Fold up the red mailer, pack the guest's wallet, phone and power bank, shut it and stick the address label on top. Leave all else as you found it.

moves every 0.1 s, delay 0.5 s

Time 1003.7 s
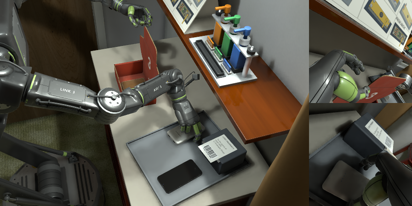C546 R538740441501600498556498417085t515496624i524596626m506596625r490540566l479539560e468676411 L490687544528526407404500471034t515478624i523429625m506428626r490460566l478461559e379661584

R498499500t500504500i500498500m500497500
R497499501t500513500i500490500m500488500
Ri500490500
Rt500501500i500490500m500488500
Rt500499500i500501500m500499500
Rt500510500i500499500m500497499r500500499l500500499
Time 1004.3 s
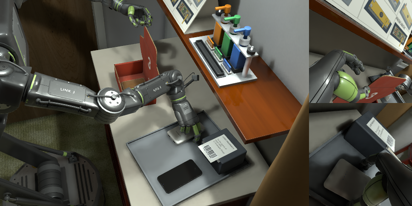C546 R538741441501600498556498417085t515496624i524596626m506596625r490540566l479539560e468676412 L490687544528526407404500471034t515478624i523429625m506428626r490460566l478461559e379661584

Rt501523499i500497500m500495499r500500497l500500497
Rt501528498i499490500m500490498l501500497
Rt501524498m500488498r500500497
Rt501524498i499487499m500486498r500500497l501501497
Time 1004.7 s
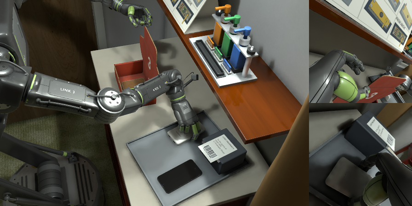C546 R538741442501600498556498417069t515503624i524588626m506587626r490540566l479539560e468676412 L490687544528526407404500471034t515478624i523429625m506428626r490460566l478461559e379661584

hold
Rr500500497
Rt501525498i499489500r500501497l500500498
R499498499
